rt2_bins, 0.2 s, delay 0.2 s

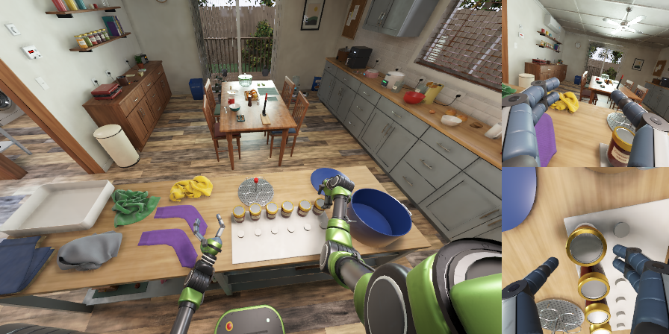R 609 -484 1006, -1 0 -100, -100 9 1, 80, tips 0 -49 145, 12 48 147, -12 49 147. L 499 143 1113, 98 15 17, 13 -99 11, 76, tips 0 47 145, 12 -46 147, -12 -47 147. Base. Camera 114 -11 1834, 70 -8 -71, -11 -99 0

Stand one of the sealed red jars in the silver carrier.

0 128 126 118 128 128 128 93 128 128 128 128 128 128 128 128 128 128 128 128 128 128 128 100 128 128 128 128 128 128 128 128 128 128 128 128
